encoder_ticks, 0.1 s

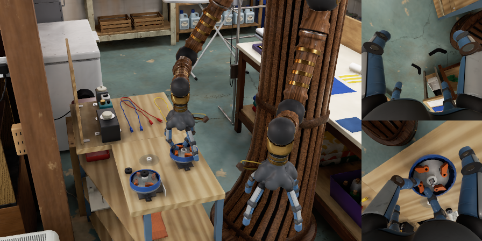R joints 49 30 -97 104 30 -98 56, 522 -59 75, 0 0 -100, 100 -4 0, 21, tips 0 -20 178, 121 0 175, 0 21 179, -121 0 174. L joints 17 21 18 95 -7 -116 53, 586 542 178, 0 0 -100, 0 -100 0, 195, tips 0 110 179, 110 0 179, 0 -110 179, -110 0 179. Torso joints 596. Base. Camera 1429 1243 1089, -50 -72 -49, -82 58 -1
2608,2388,948,3227,2388,929,2682,21,0,-20,178,121,0,175,0,21,179,-121,0,174,2244,2291,2249,3133,1969,732,2653,195,0,110,179,110,0,179,0,-110,179,-110,0,179,596,0,0,2048

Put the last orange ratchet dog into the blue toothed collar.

2608,2388,948,3227,2388,929,2683,22,0,-21,178,121,0,175,0,22,179,-122,0,174,2244,2290,2249,3133,1969,733,2653,195,0,110,179,110,0,179,0,-110,179,-110,0,179,596,0,0,2048
